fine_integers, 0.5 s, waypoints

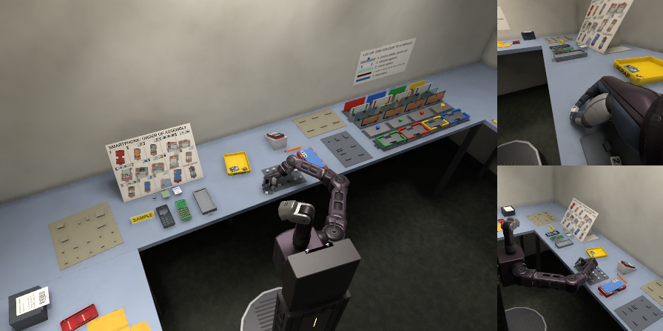R 502 -39 835, -55 40 -73, 56 83 2, 4, tips 12 28 104, 13 51 106, 6 37 58, -9 35 51, -18 33 47. Base. Camera -626 445 2276, 66 -22 -72, -31 -95 1
50193,-3894,83477,-6997,-23109,-3072,389,1245,2752,10449,1293,5114,10552,559,3688,5766,-872,3455,5108,-1798,3323,4674,0,0,0

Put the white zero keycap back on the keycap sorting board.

50182,-3901,83047,-6984,-23097,-3085,17,1259,3196,10344,1335,4630,10425,550,3682,5833,-888,3474,5086,-1765,3318,4669,0,0,0
